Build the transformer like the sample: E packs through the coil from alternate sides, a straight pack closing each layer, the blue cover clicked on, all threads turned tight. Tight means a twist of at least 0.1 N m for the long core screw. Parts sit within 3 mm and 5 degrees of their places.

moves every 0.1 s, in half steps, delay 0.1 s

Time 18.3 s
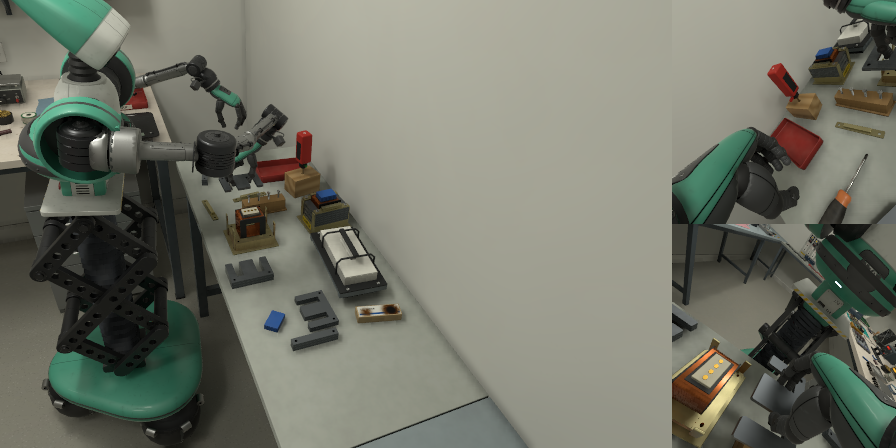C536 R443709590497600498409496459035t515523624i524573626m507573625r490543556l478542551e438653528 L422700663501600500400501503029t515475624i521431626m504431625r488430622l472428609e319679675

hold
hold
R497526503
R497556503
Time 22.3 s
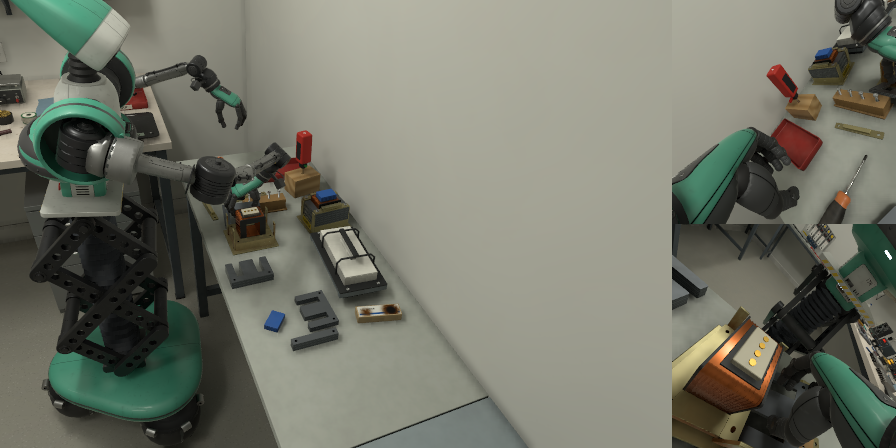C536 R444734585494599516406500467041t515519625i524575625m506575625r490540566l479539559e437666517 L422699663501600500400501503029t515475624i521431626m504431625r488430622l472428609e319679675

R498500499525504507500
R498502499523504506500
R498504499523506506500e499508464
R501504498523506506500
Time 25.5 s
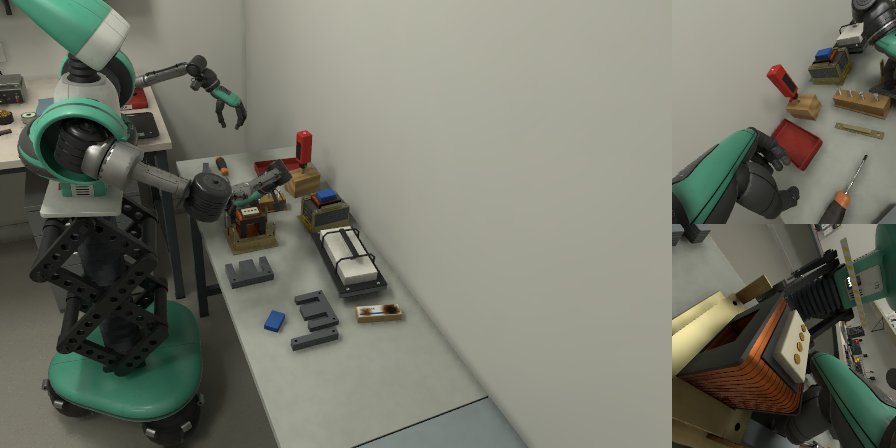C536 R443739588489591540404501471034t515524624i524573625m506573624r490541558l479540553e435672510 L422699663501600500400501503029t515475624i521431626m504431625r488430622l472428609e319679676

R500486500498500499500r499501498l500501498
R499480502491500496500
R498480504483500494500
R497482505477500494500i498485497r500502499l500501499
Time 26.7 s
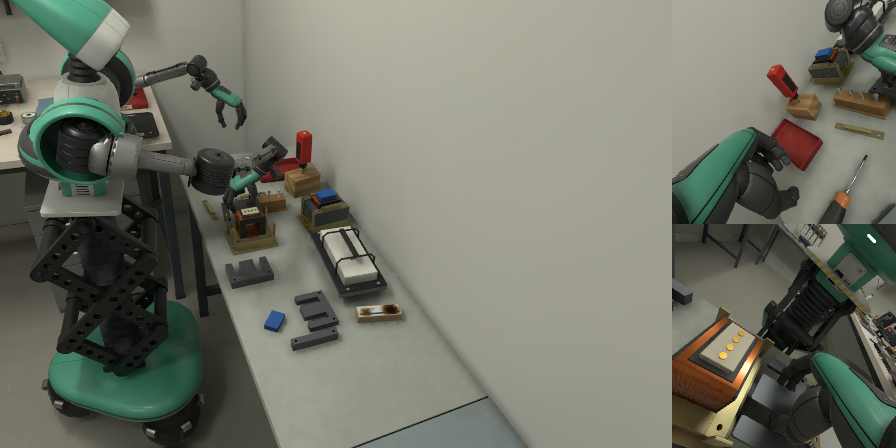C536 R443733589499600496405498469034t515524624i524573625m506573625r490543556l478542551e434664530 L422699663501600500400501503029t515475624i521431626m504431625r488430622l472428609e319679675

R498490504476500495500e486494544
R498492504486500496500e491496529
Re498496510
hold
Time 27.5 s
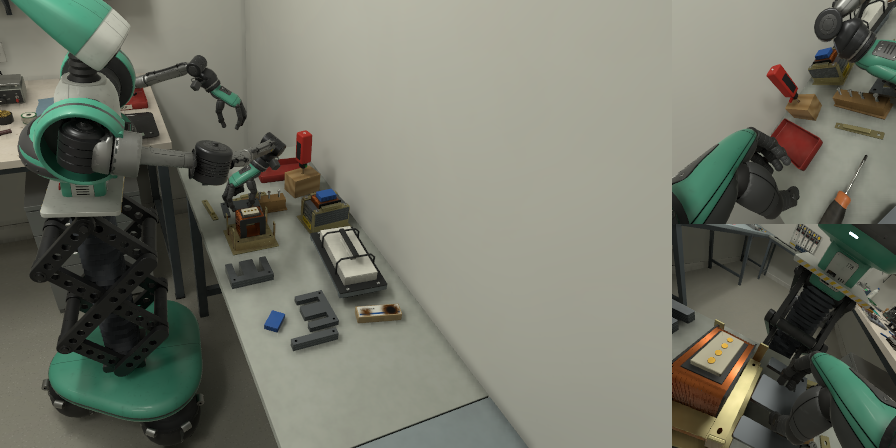C536 R443732588500599485405496469034t515524624i524573625m506573625r490543556l478542551e433663535 L422699663501600500400501503029t515475624i521431626m504431625r488430622l472428609e319679675

R514500489
R513498495501498503500
R507496494500490500500
R501496489500486500500
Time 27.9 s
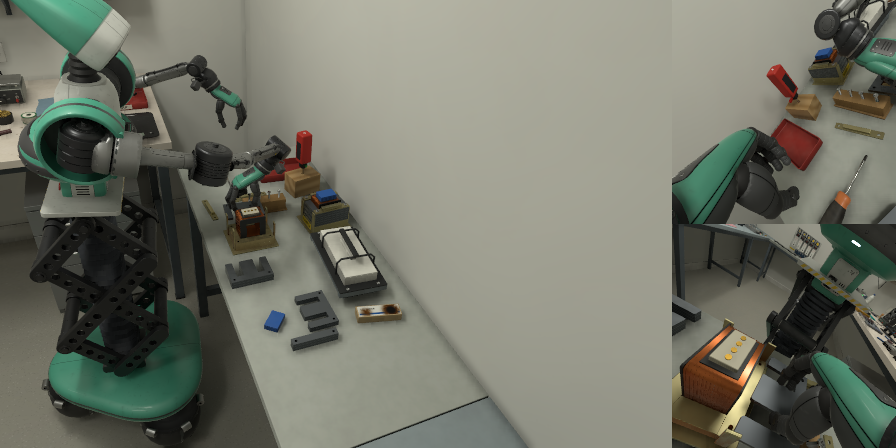C536 R445733587498599486406494466034t515524624i524573625m506573625r490543556l478542551e432663536 L422699663501600500400501503029t515475624i521431626m504431625r488430622l472428609e319679675

R500496487500488500500
R500498485
R502502486
R503504488
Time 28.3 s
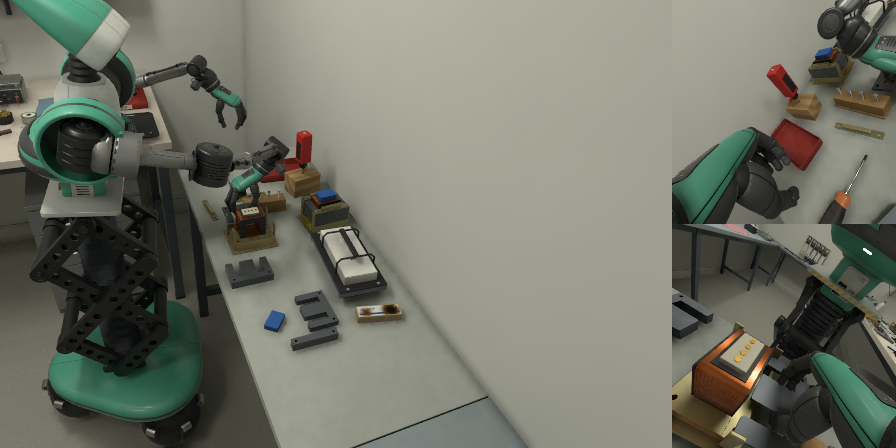C536 R445733584499599486408494461034t515524624i524573625m506573625r490543556l478542551e433663533 L422699663501600500400501503029t515475624i521431626m504431625r488430622l472428609e319679675

R502506492
R503506493
R505504489
R505502485
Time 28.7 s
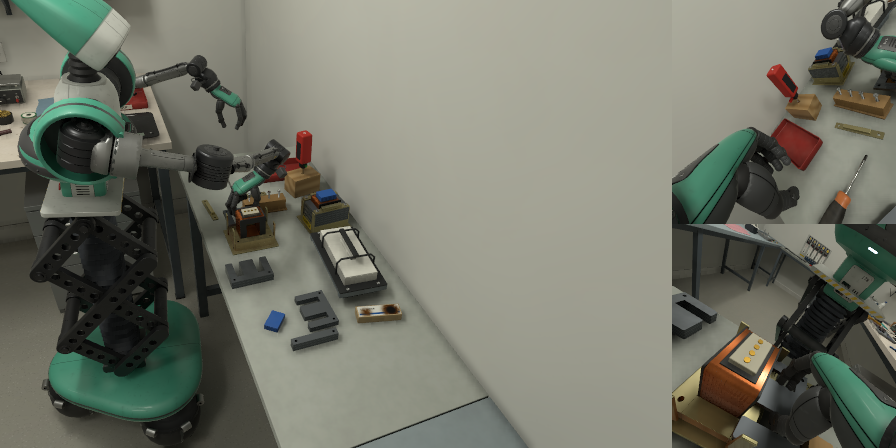C536 R446735582499599486408494461034t515524624i524573625m506573625r490543556l478542551e434664532 L422699663501600500400501503029t515475624i521431626m504431625r488430622l472428609e319679675

R506500483
R507496481
R507496481
R508496482t505528491
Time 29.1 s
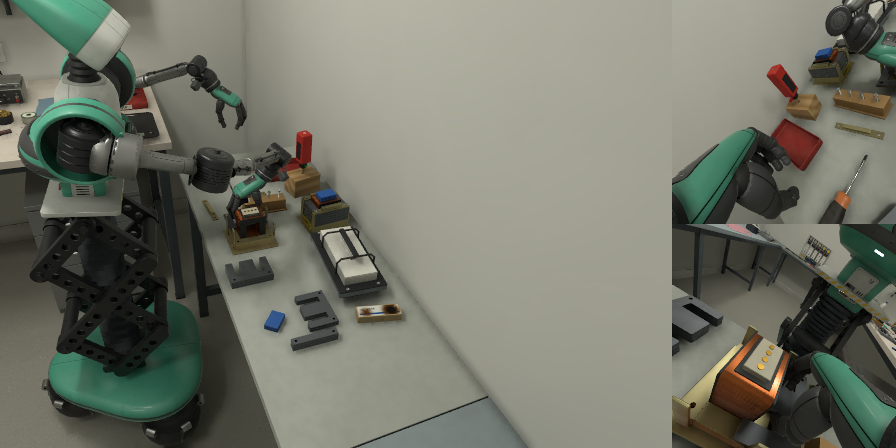C536 R447735578499599486408494461034t512523624i524572625m506573625r490543556l478542551e435664529 L422700664501600500400501503029t515475624i521431626m504431625r488430622l472428609e319679675

R508496484
Rt508528492
hold
hold
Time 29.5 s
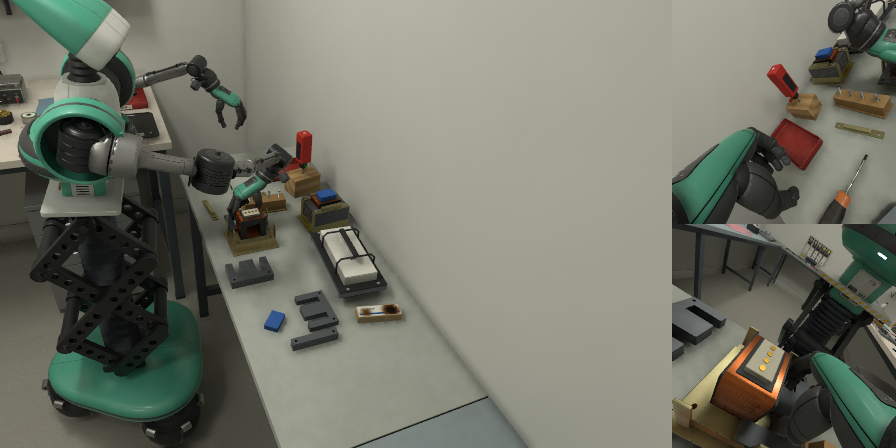C536 R448735577499599486408494461034t512523624i524572625m506573625r490543556l478542551e435664527 L422699664501600500400501503029t515475624i521431626m504431625r488430622l472428609e319679676

Rt508528491
hold
hold
hold
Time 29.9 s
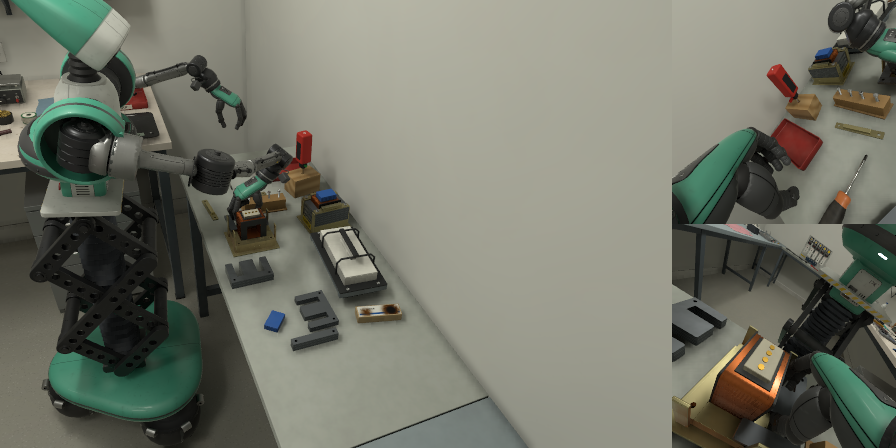C536 R448735577499599486408494461034t513523624i524572625m506573625r490543556l478542551e435664527 L422700664501600500400501503029t515475624i521431626m504431625r488430622l472428609e319679676

R497496505
R493496515
R491498520e495494520
R490498522
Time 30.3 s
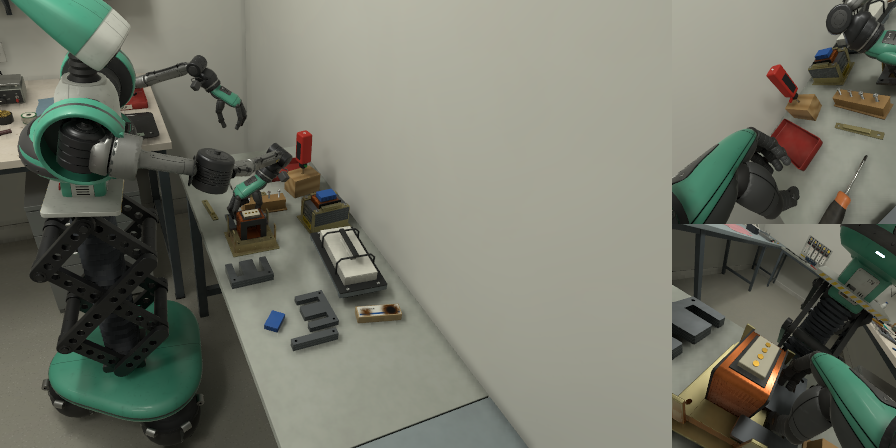C536 R447735579499599486408493461034t516523624i524572625m506572625r490543556l478542551e434664530 L422699663501600500400501503029t515475624i521431626m504431625r488430622l472428609e319679675

R490496522
R489496519
R490496517
R492494518503500499500
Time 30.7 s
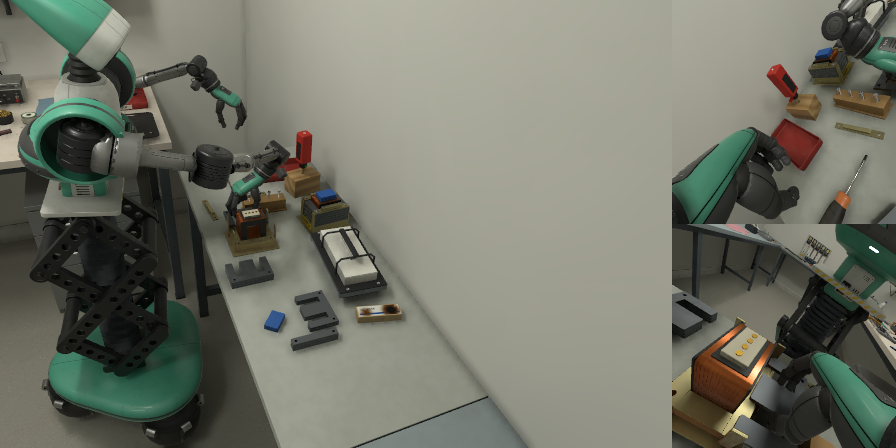C536 R445735583499599486408494461034t516523624i524572625m506572625r490543556l478542551e433664534 L422699663501600500400501503029t515475624i521431626m504431625r488430622l472428609e319679676

R492486516506500501500
R493476515512500503500
R496468509516500503500
R498466504518500504500
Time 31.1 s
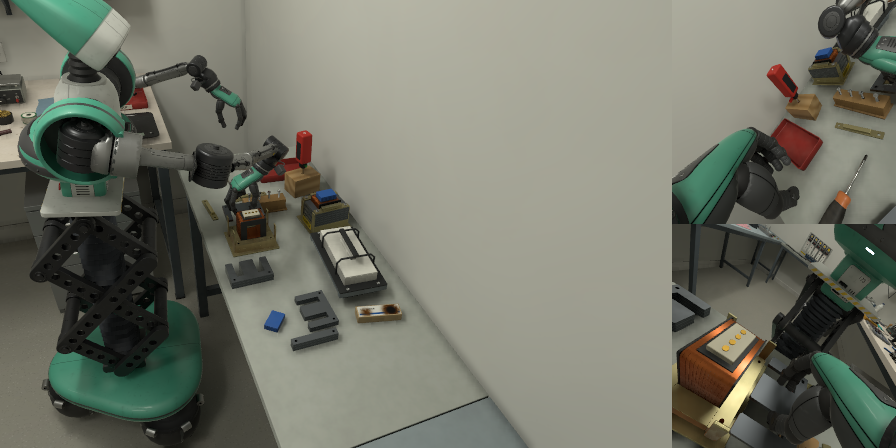C536 R444730587498600495408496460034t517523624i524572626m506572625r490543556l478542551e434663531 L422699663501600500400501503029t515475624i521431626m504431625r488430622l472428609e319679676

R500476500t501528491
R500490500
hold
hold
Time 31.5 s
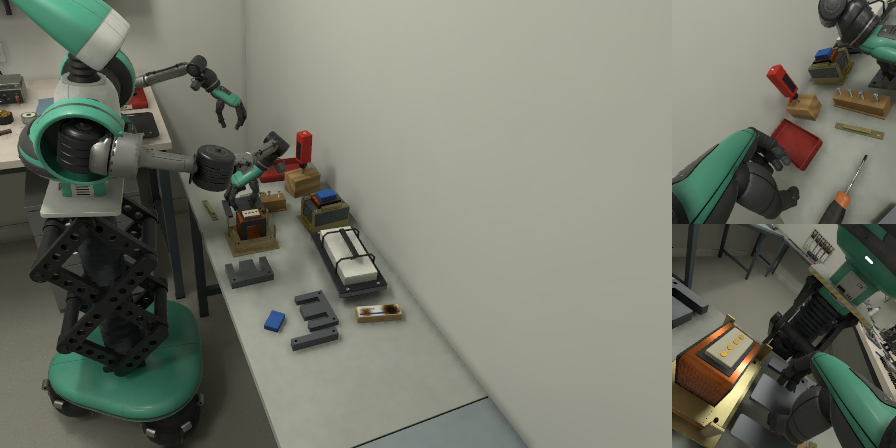C536 R444729587497600498408496460034t516523624i524572626m506572625r490543556l478542551e435662529 L422699663501600500400501503029t515475624i521431626m504431625r488430622l472428609e319679675

hold
hold
R498510499489508495500
R498524499477514492500
R503518495481510493500
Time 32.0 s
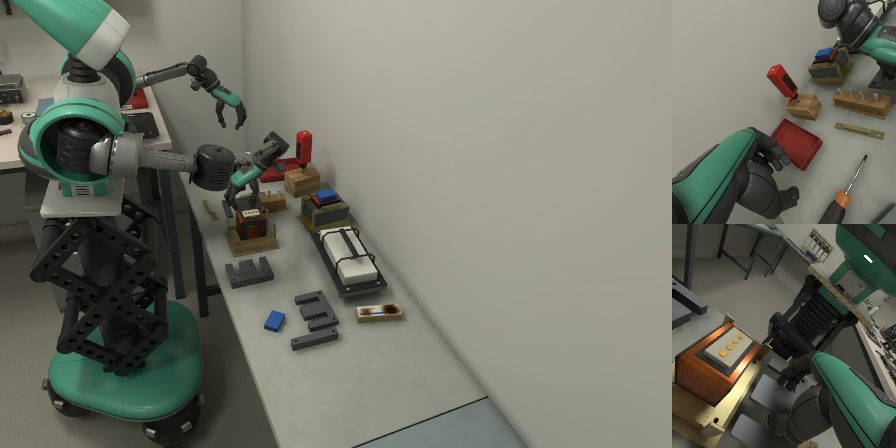C536 R444731587499600493407496464034t516523624i524572626m506572625r490543556l478542551e434663532 L422699663501600500400501503029t515475624i521431626m504431625r488430622l472428609e319679675

R509504491
R511500490498498499500
R508504493500494500500
R503506495500490500500
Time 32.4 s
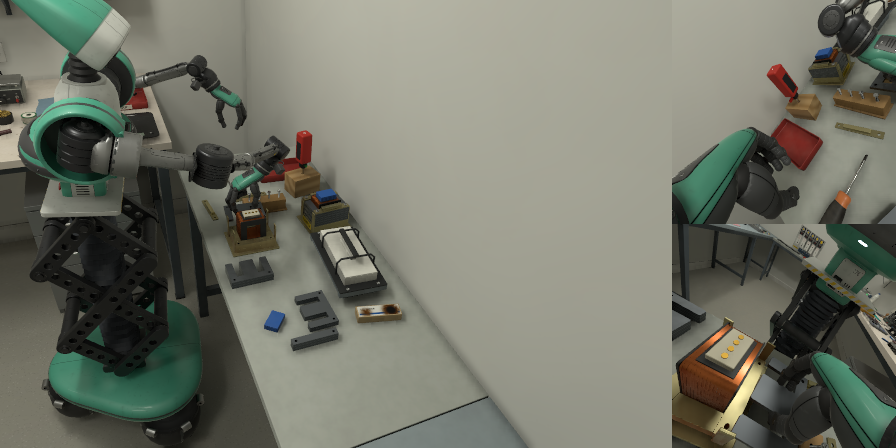C536 R446733585500599486406495466034t516523624i524572626m506572625r490543556l478542551e433664533 L422699663501600500400501503029t515475624i521431626m504431625r488430622l472428609e319679676

R500508491500488500500
R501504487500490500500
R502500486t501528491e508494488
R503498484500498500500e508492488
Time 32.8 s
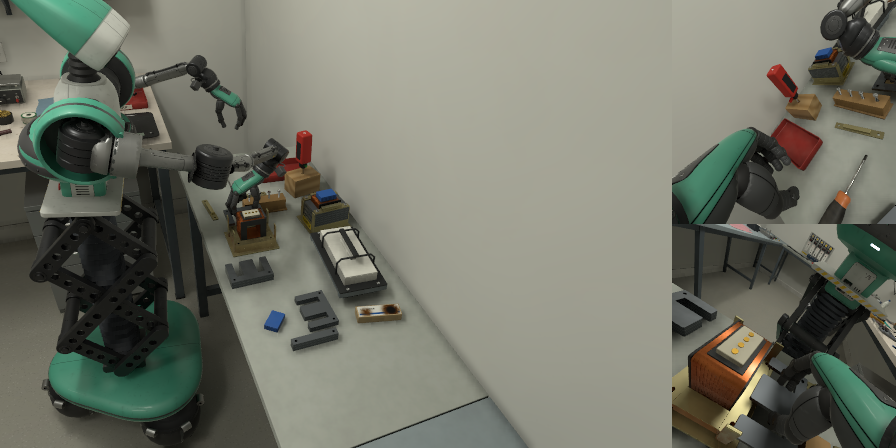C536 R446735583501599486409495459034t516523624i524572626m506572625r490543556l478542551e434664532 L422700664501600500400501503029t515475624i521431626m504431625r488430622l472428609e319679676

R504496486
R504496486
R505496485
R507496481
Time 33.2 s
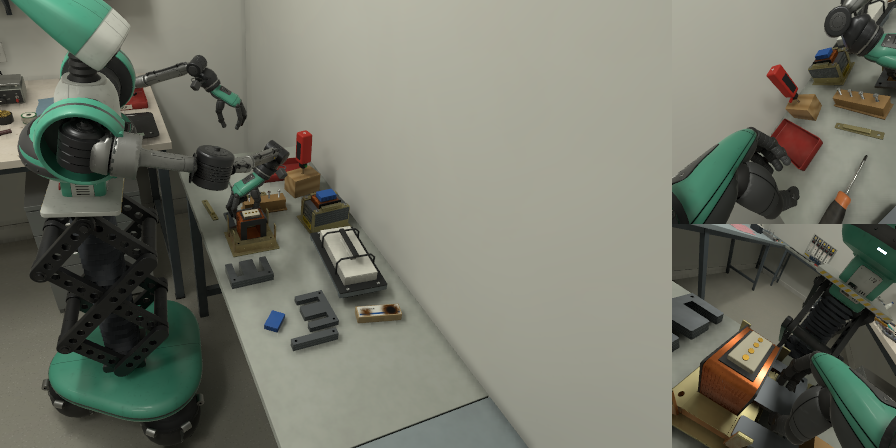C536 R447735580501599486409496459034t515523624i524572626m506572625r490543556l478542551e435663529 L422699663501600500400501503029t515475624i521431626m504431625r488430622l472428609e319679675

R509496480
R510496478
R507496479
R504496486
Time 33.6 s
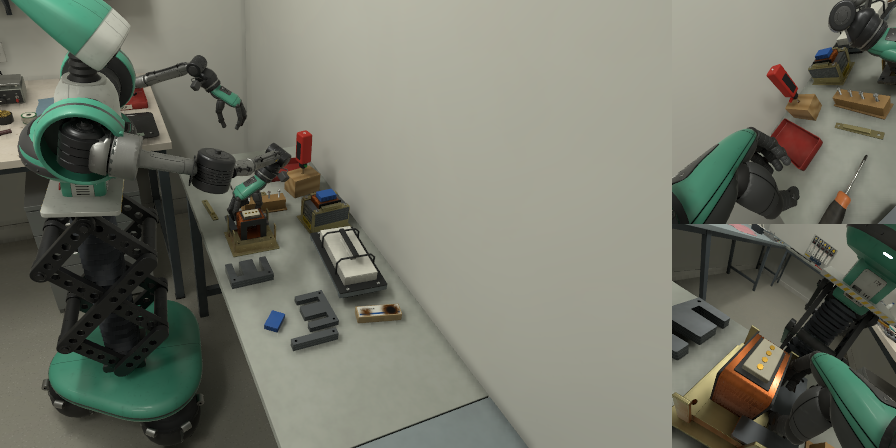C536 R449735575501599487409495459034t515523624i524572626m506572625r490543556l478542551e436663525 L422699663501600500400501503029t515475624i521431626m504431625r488430622l472428609e319679675

hold
hold
R501504498t501514497i499492499m500494499
R501506498t500499500i500499500m500499500
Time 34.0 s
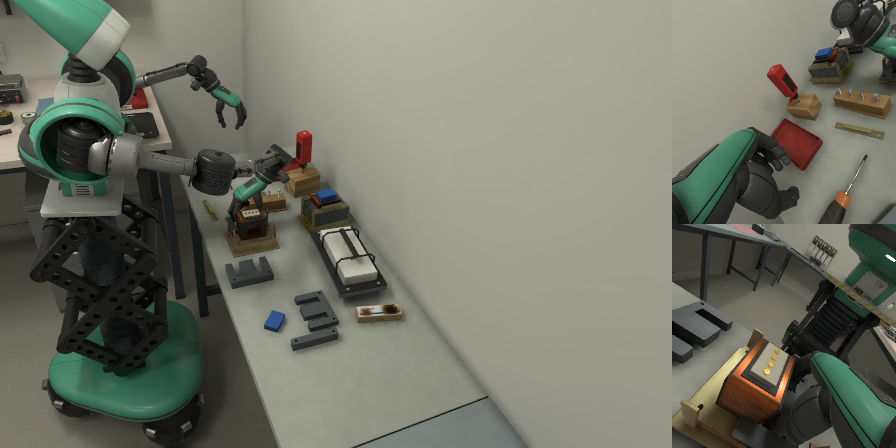C536 R449735574501599486409495459035t515523624i523573626m506573625r490543556l478542551e436663525 L422699663501600500400501503029t515475624i521431626m504431625r488430622l472428609e319679675

R500504500i500501500m500501500
R500504500t500498500i500501500m500501499
Rt499498500i500502500m500502500
R499502502t499497500i500502500m500502500
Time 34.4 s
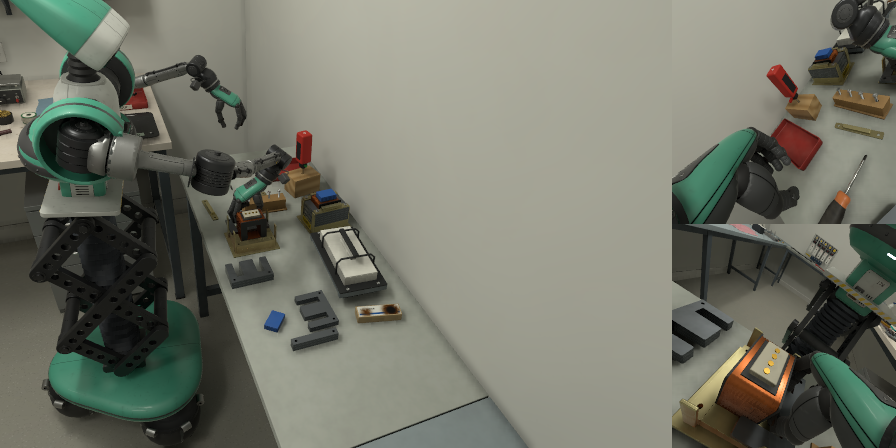C536 R449735574501599487409496459038t516522624i523575626m506575625r490543556l478542551e436663525 L422699663501600500400501503029t515475624i521431626m504431625r488430622l472428609e319679675

R497488507t499496500
R494476517502502501500
R486478535509512500500t500497500i500499500m500499500r500499502l500499501
R476492553515522500500t500499500m500498500r500498506l501498505e499500502
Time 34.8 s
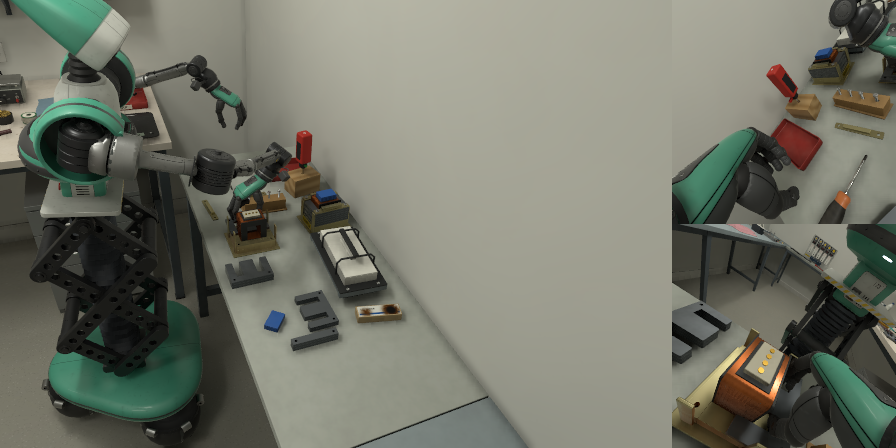C536 R448732578501599489408497462043t515518624i523576626m506576625r490543556l478541551e436662525 L422699663501600500400501503029t515475624i521431626m504431625r488430622l472428609e319679675

R472508556517524501500r500499504l500499504e497506503
R478516547517522501500t500501500r500497504l500500504
R491522520r500498504l500499504
R503522488504504500500l501499504
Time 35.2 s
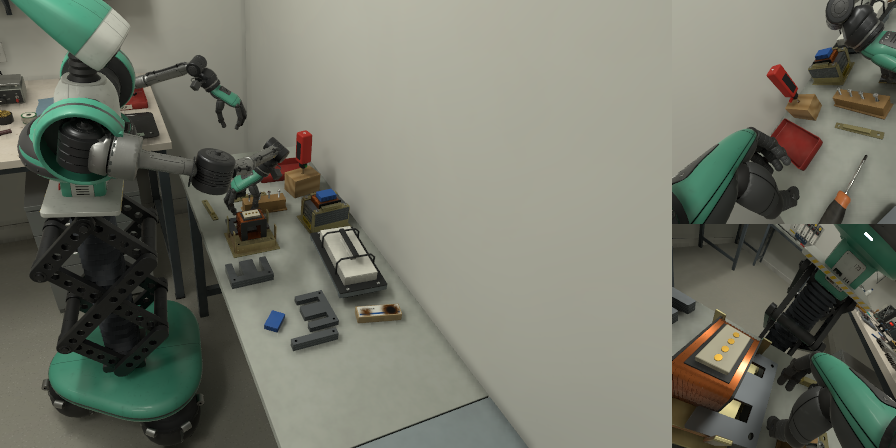C536 R444734588500600499403500475042t515518624i523575626m506574625r490540562l478540556e435664526 L422699663501600500400501503029t515475624i521431626m504431625r488430622l472428609e319679675

R512514470
R517506464r500501502
R518500462l500500501
R515500463i501499499
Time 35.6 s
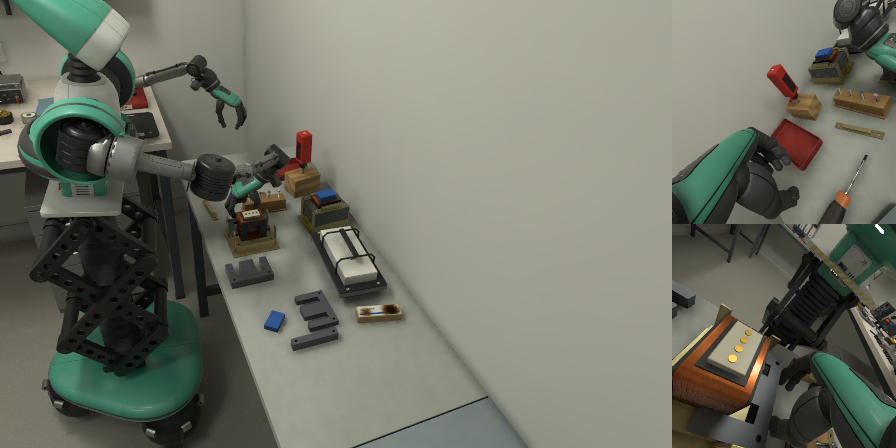C536 R447737581500600500403500476041t514519624i523575626m506574625r490540565l479539559e436665520 L422699663501600500400501503029t515475624i521431626m504431625r488430622l472428609e319679675

R508500477
R504500491t502500500
hold
hold
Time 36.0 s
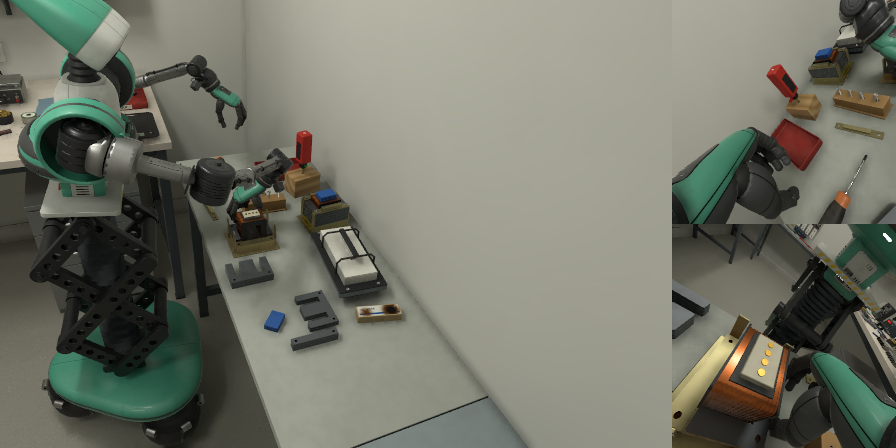C536 R448737578500600500403500476041t515519624i524574625m506574625r490540566l478539560e437665517 L422699663501600500400501503029t515475624i521431626m504431625r488430622l472428609e319679675

R492482516t501502500i500498500m500498500
R486462531500502500500t500505500i500496500m500495500e504480515
R493432521501506498500e510466498
R505410498501512498500t500504500i500496500m500496500e513460471
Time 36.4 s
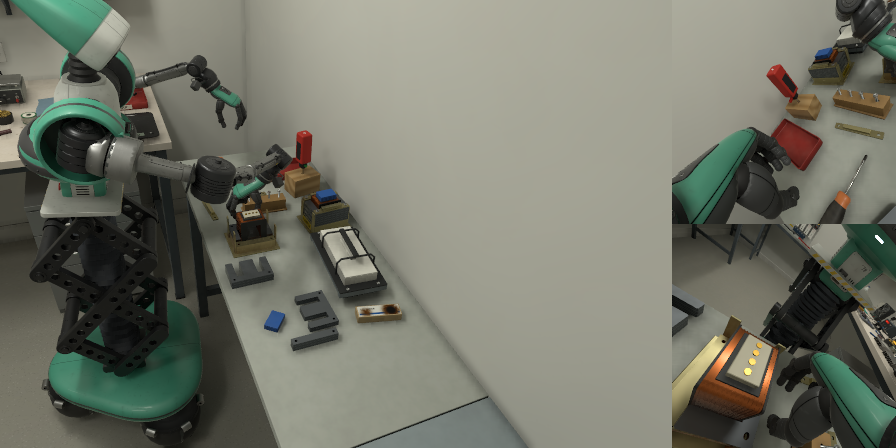C536 R446731582500600500403500477035t515522624i524572625m506571625r490540566l478539560e438661518 L422699663501600500400501503029t515475624i521431626m504431625r488430622l472428609e319679675

R521400472500522500500t500503500e515458448
R531412451500532500500t501512497i499495499m500494498r500500499l501500499e512464431
R548446429501546498500t500501500i500499500m500499500r500500501l501500500e504478409
R562480412499560497500t500503500i499499500m500498500r499500500e494488398
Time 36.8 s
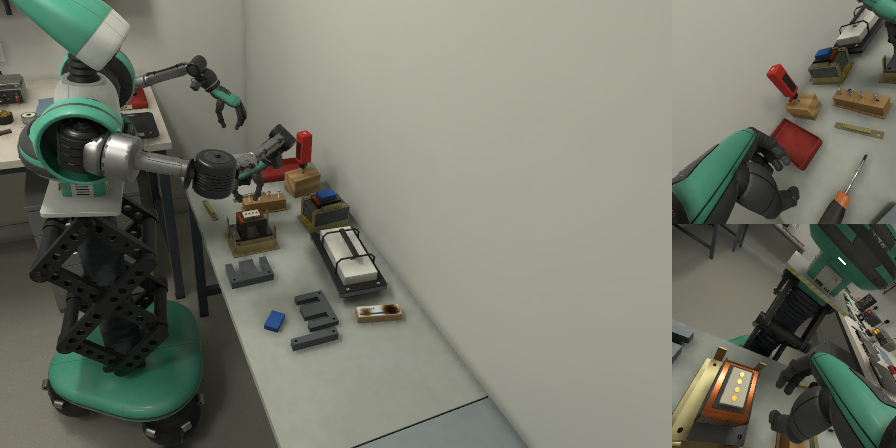C536 R451712575502600501400502495022t516530623i524567624m506566624r490540565l479539559e440654503 L422699663501600500400501503029t515475624i521431626m504431625r488430622l472428609e319679675

R567500401498564499500t501511497i499494499m500494498r500501498l500500498e484496396
R567500401499564497500t500498501i500501501m500502501r500500501l499500500e477496401
R567504401499564497500r500500501l500500501e473496411
R567508403497564497500t499491502e471496423
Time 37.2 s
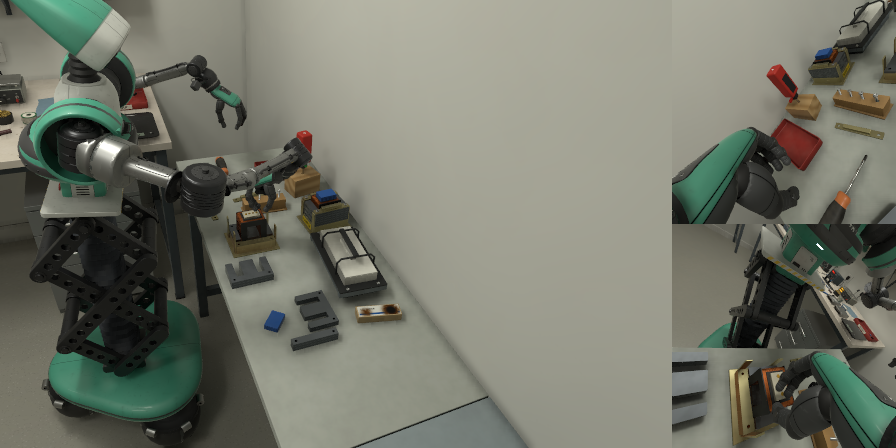C536 R466711554504600499409504542018t516532623i523566625m506565625r490540566l478539559e436653483 L422699663501600500400501503029t515475624i521431626m504431625r488430622l472428609e319679676

R566520405497564497500i500501500e471500434
R564534408497562497500e472506445
R564542408496560498500e474508457
R562540412496558498500e478508466
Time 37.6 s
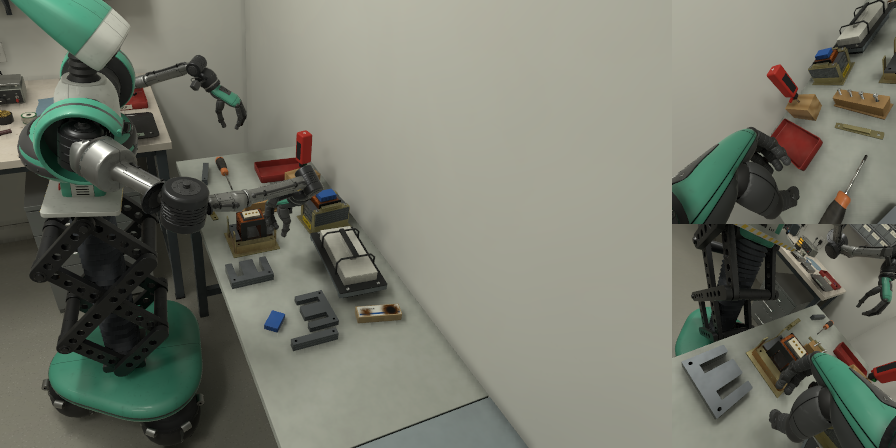C536 R479717534504600495438506578027t515526624i523568625m506568626r490540566l479539560e430654471 L422699663501600500400501503029t515475624i521431626m504431625r488430622l472428609e319679675

R551532427499548497500e483506475
R535524448499534497500
R519510473499518497500
hold
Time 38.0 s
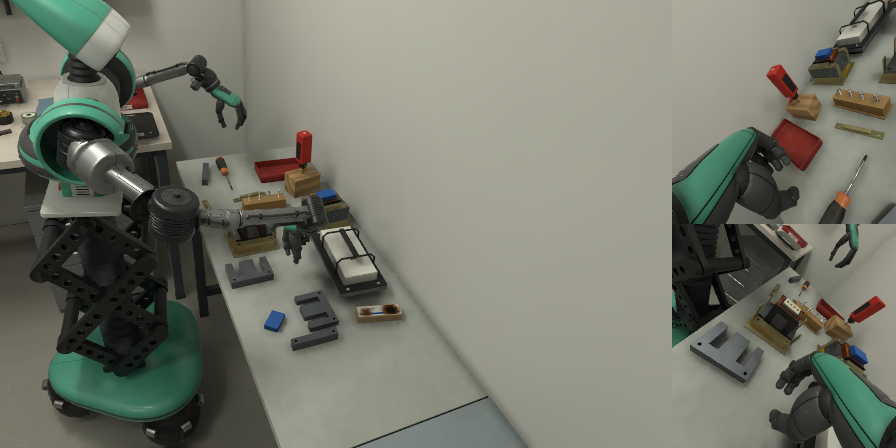C536 R489723519503600493466508594027t515526624i523568625m506568626r490540566l479539560e427655467 L422699663501600500400501503029t515475624i521431626m504431625r488430622l472428609e319679675

R500498500
hold
hold
hold
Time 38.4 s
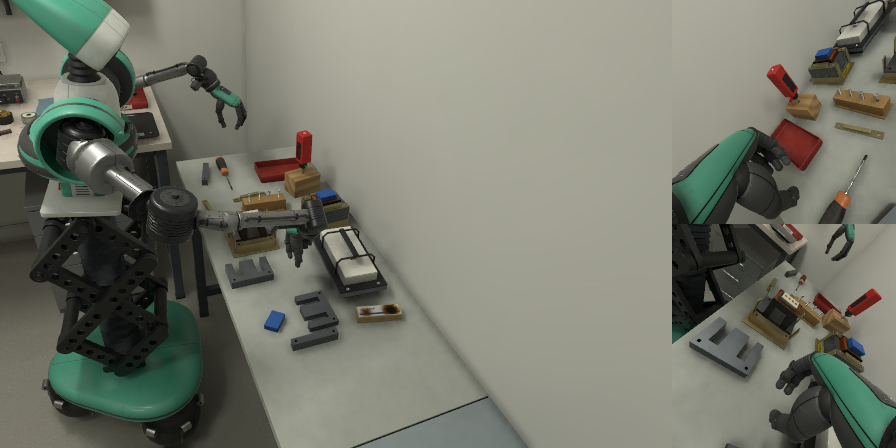C536 R489723519503600493466508594027t515526624i523568625m506568626r490540566l479539560e427655467 L422699663501600500400501503029t515475624i521431626m504431625r488430622l472428609e319679675

R499498502
hold
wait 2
B500497500
B502487500
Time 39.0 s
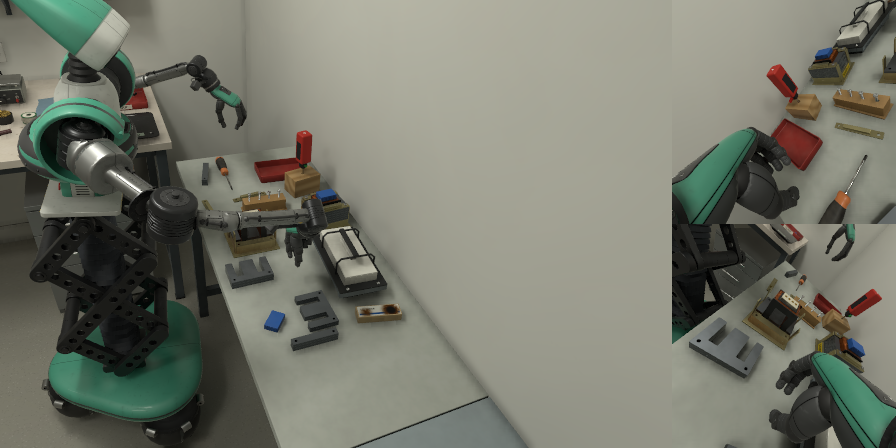C536 R489723519503600492466508594027t515526624i523568625m506568626r490540566l479539560e427655466 L422700663501600500400501503029t515475624i521431626m504431625r488430622l472428609e319679675

B504473500
R503504493 B506460500
B507451500
B508446500
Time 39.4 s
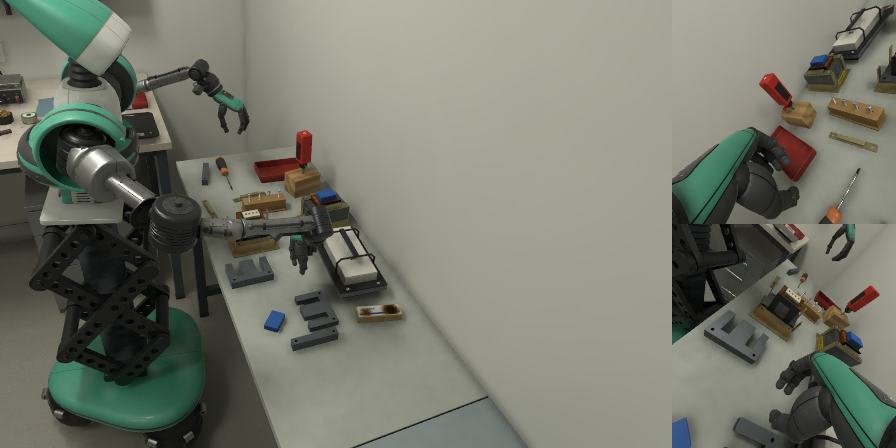C536 R495723505503600492466508594027t515526624i523568625m506568626r490540566l479539560e433655452 L428700649501600500400501503029t515475624i521431626m504431625r488430622l472428609e325679661

B507445500
B507449500
B506456500
B505466500
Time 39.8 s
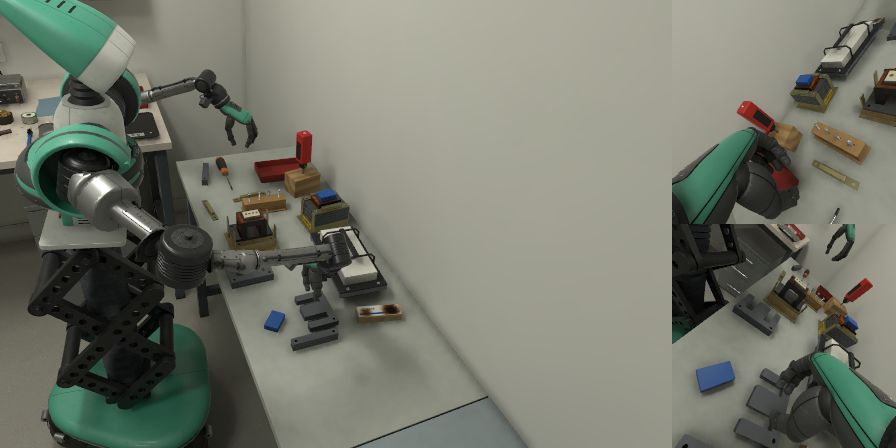C536 R505723484503600493466508594027t515526624i523568625m506568626r490540566l479539560e442655432 L437699628501600500400501503029t515475624i521431626m504431625r488430622l472428609e334679641

B503479500
hold
hold
hold
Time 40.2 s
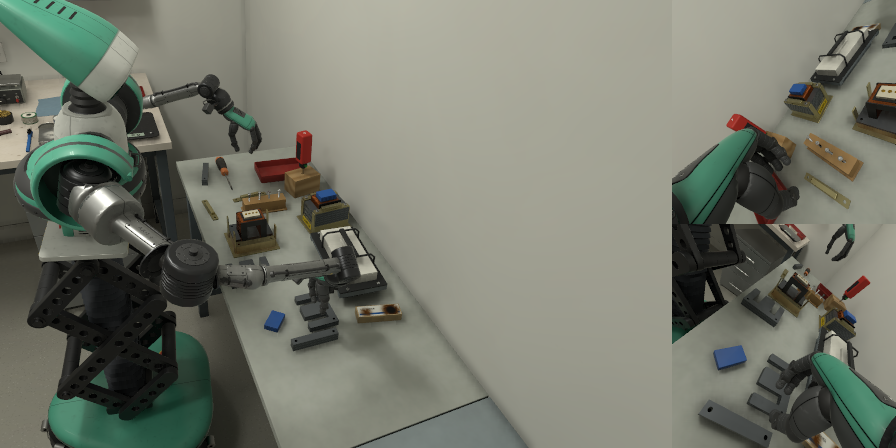C536 R507723479503600493466508594027t515526624i523568625m506568626r490540566l479539560e444655427 L440699623501600500400501503029t515475624i521431626m504431625r488430622l472428609e336679636

hold
hold
hold
hold
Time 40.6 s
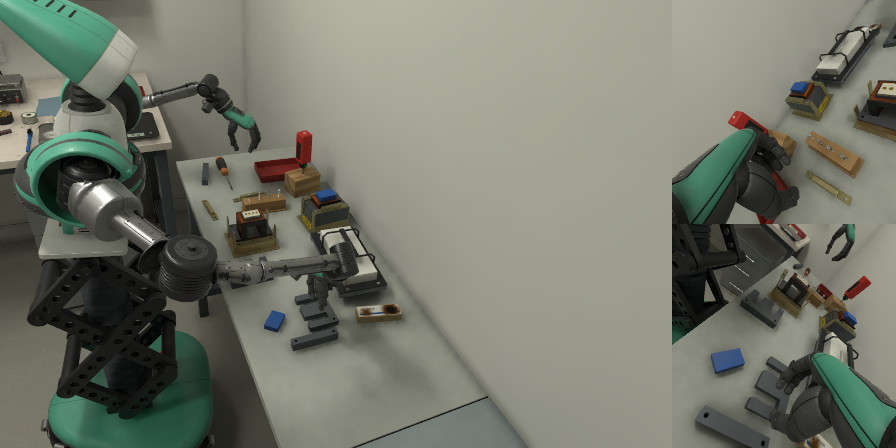C536 R507723479503600493466508594027t515526624i523568625m506568626r490540566l479539560e444655427 L439699623501600500400501503029t515475624i521431626m504431625r488430622l472428609e336679636

hold
hold
hold
R499510488
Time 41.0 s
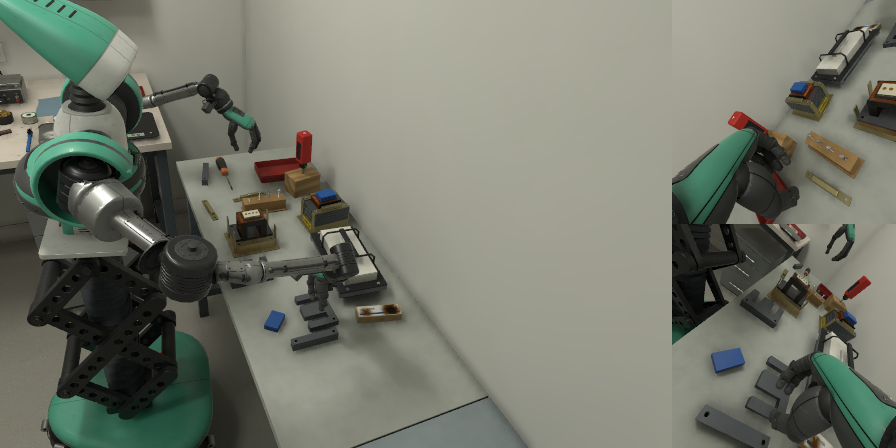C536 R506723480503600493466508594027t515526624i523568625m506568626r490540566l479539560e444655427 L439699624501600500400501503029t515475624i521431626m504431625r488430622l472428609e336679636

R497520477
R496532465
R495538458
R494542455
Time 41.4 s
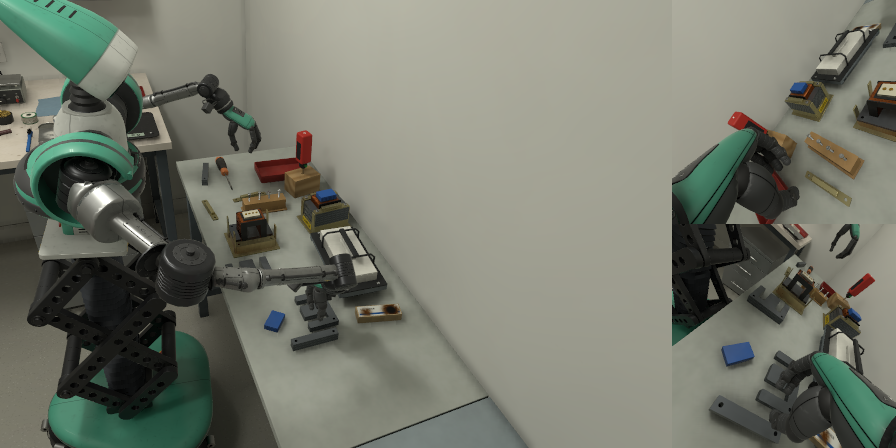C536 R506730472503600493466508594027t515526624i523568625m506568626r490540566l479539560e442657425 L439699624501600500400501503029t515475624i521431626m504431625r488430622l472428609e336679636

R496542461
R497536477
R498528490
R499524497
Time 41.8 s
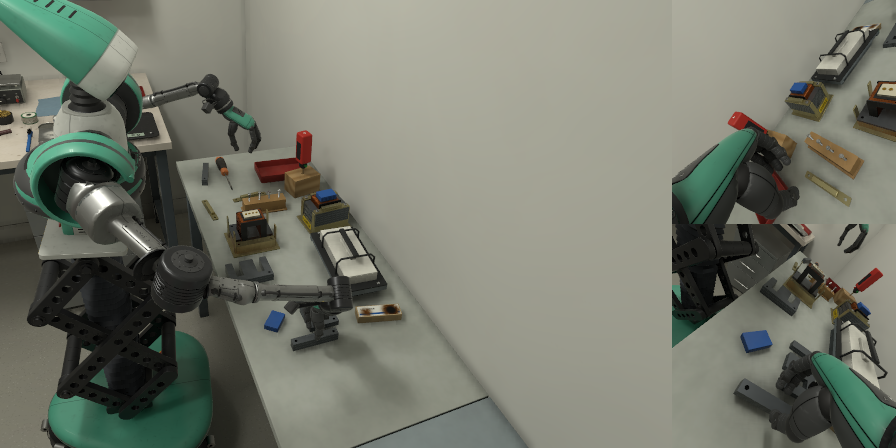C536 R505737467503600493466508594027t515526624i523568625m506568626r490540566l479539560e441660425 L439699624501600500400501503029t515475624i521431626m504431625r488430622l472428609e336679636

R500520500
hold
R500504500
hold
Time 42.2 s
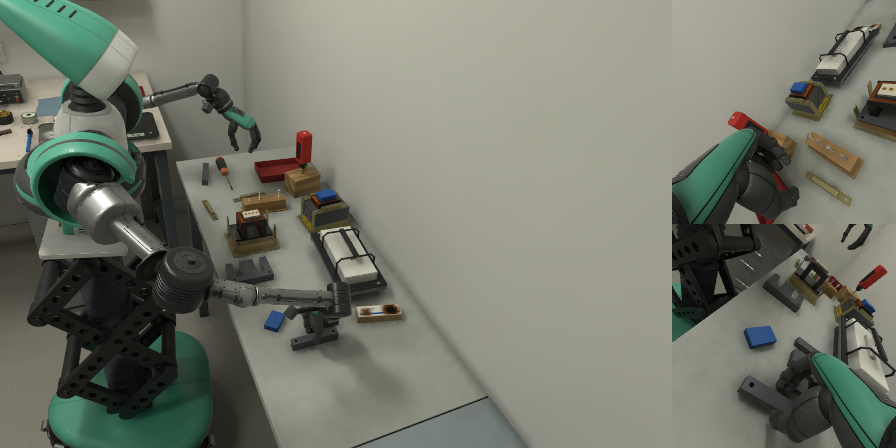C536 R505740467503600493466508594027t515526624i523568625m506568626r490540566l479539560e442661426 L439699624501600500400501503029t515475624i521431626m504431625r488430622l472428609e336679636

hold
Rt500503500i500497500m500496500
Rt500505500i500495500m500494500
Ri500495500m500494500
Rt500499500i500495500m500494500
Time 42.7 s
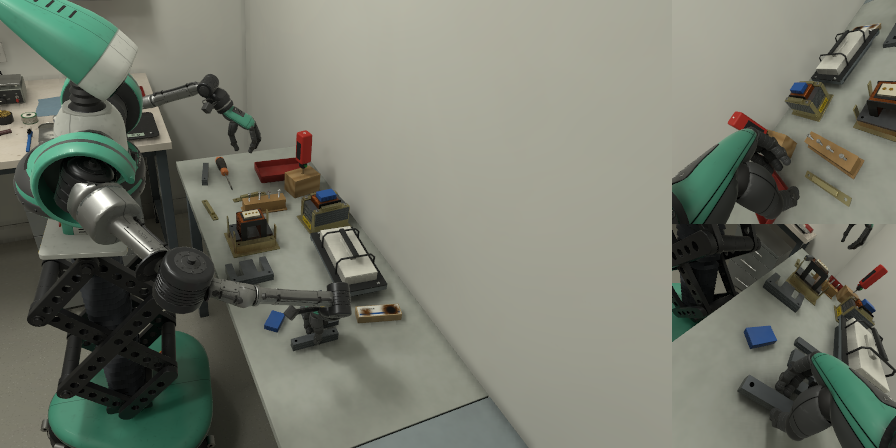C536 R505740467503600493466508594020t515529624i523563625m506563626r490540566l479539560e442661426 L439699624501600500400501503029t515475624i521431626m504431625r488430622l472428609e336679636

Rt500499500i500495500m500494500
Ri500495500m500499499
Ri500494500
Rt500503500i500499500m500497499
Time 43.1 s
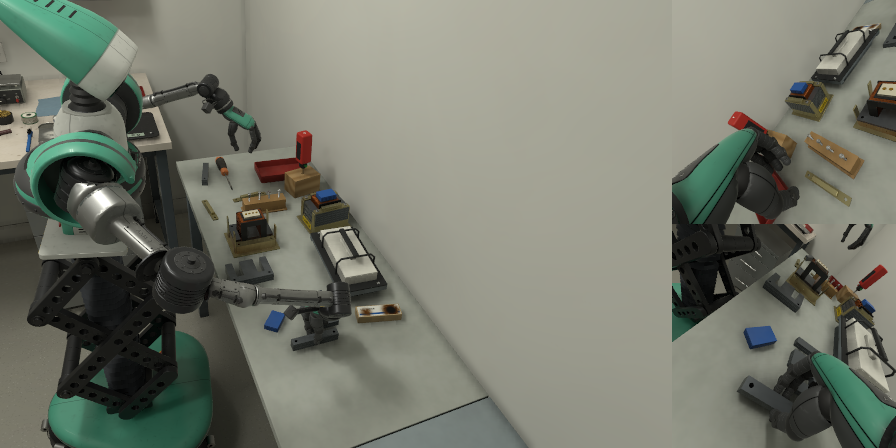C536 R505740467503600493466508594018t515526625i524558626m506561625r490540566l479539560e442661426 L439699624501600500400501503029t515475624i521431626m504431625r488430622l472428609e336679636

Rt501515496i499494497m500491497r500500498l500500498
Rt503527491i498489495m500487495r500500497
Rt504534486i497485493m499484492r500500497l501500497
Rt503532487r500500497
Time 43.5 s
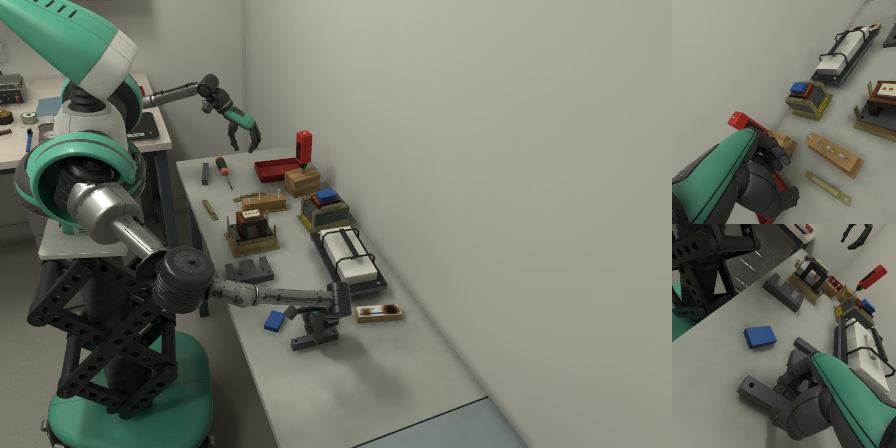C536 R505740467503600493466508594014t515529624i524558625m507559625r490540564l479539558e442661426 L439699624501600500400501503029t515475624i521431626m504431625r488430622l472428609e336679636

Ri497484493m498483492r500500497l501501497
Rr500500497
Rr500500497l500500498
Rt504532487r500501497l500500498
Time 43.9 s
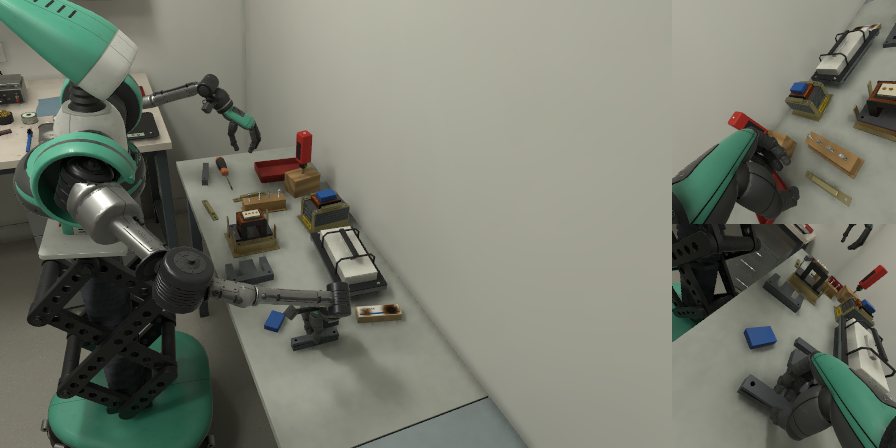C536 R505740467503600493466508594014t515529624i524558625m503558625r490540560l479540554e442661426 L439699624501600500400501503029t515475624i521431626m504431625r488430622l472428609e336679636

R500498500
R500488500r500501498l500501498
R500476500
R496460509499508502500
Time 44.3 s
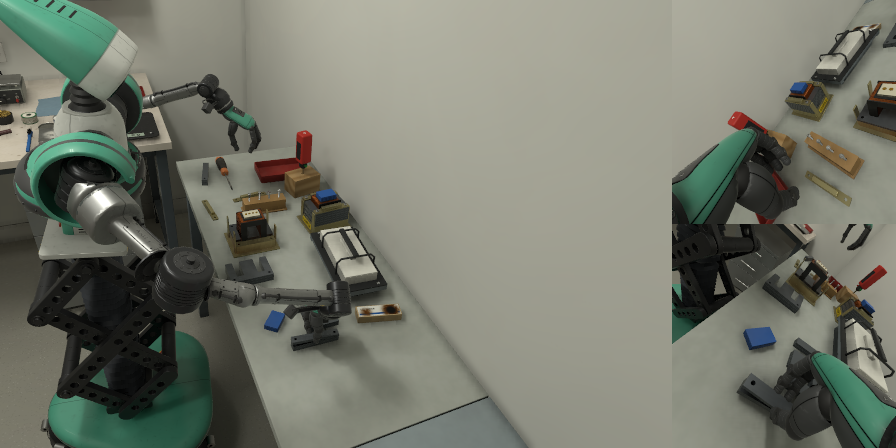C536 R505738467503600493466508594014t516529624i524558625m503557625r490541558l478541552e441660425 L439699624501600500400501503029t515475624i521431626m504431625r488430622l472428609e336679636

R489450519497520501500t502532486r500501499l500501499e487470472
R483464532494536499500
R476486542493550501500
R474496547493554501500t502532487r499501499
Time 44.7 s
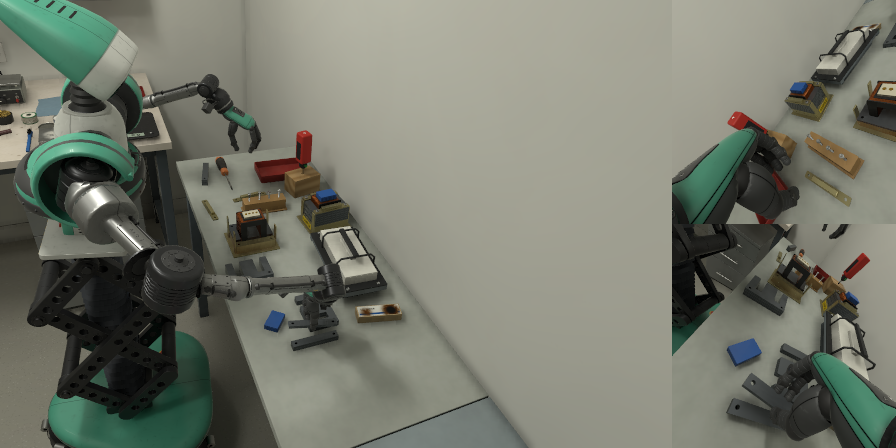C536 R502731473500599488490512599014t516529624i524558625m503557625r490542557l478542551e437655419 L439699624501600500400501503029t515475624i521431626m504431625r488430622l472428609e336679636

R474498547493556501500
R474498547493556501500
R474498547493556501500
R473496549495556502500
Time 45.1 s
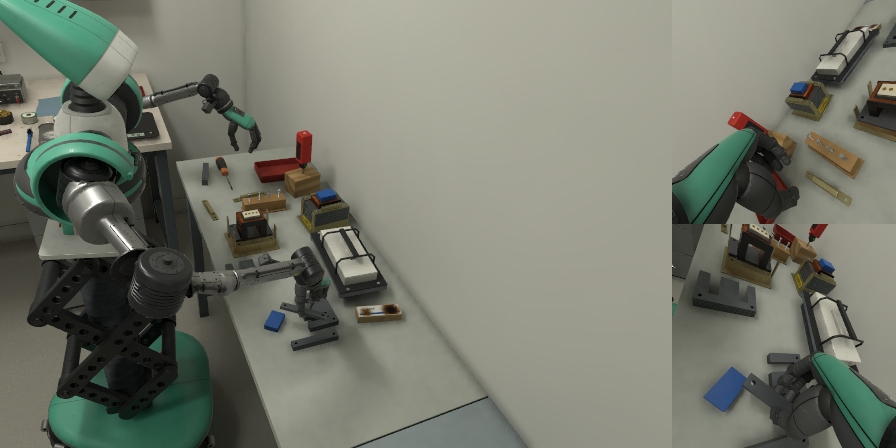C536 R496731483494598483530518594014t515529624i524558625m503557625r489543556l478542551e435653416 L439699624501600500400501503029t515475624i521431626m504431625r488430622l472428609e336679636

R474496547494556504500
R475496546494556504500t501532487m502484491e514492513
R476498546493556506500
R476498546495558506500
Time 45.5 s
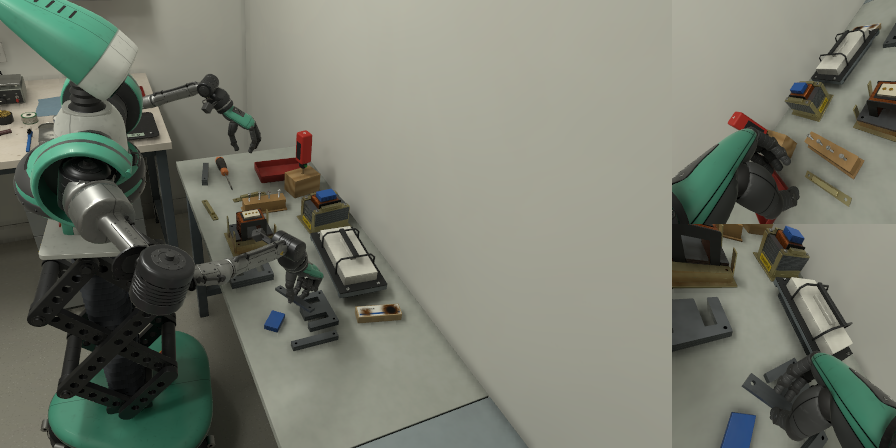C536 R490730495483597484568523570014t515529624i524558625m502557625r489543556l478542551e437652418 L439699624501600500400501503029t515475624i521431626m504431625r488430622l472428609e336679636

R475500546495558506500
R475498546495556506500
R475496546497556507500
R475496546497556507500
